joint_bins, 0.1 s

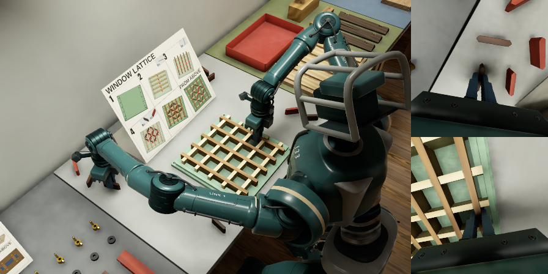R joints 123 35 -121 126 -73 66 82, 340 -119 36, 0 0 -100, -2 -100 0, 11. L joints 100 30 -116 45 -69 82 32, 621 330 24, 1 0 -100, 36 -93 0, 9. Torso joints 249. Base. Camera -140 805 1161, 41 -53 -74, -80 -60 -1

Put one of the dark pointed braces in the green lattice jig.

128 128 128 128 129 129 128 62 130 129 128 129 128 130 129 1 128 128 128 128
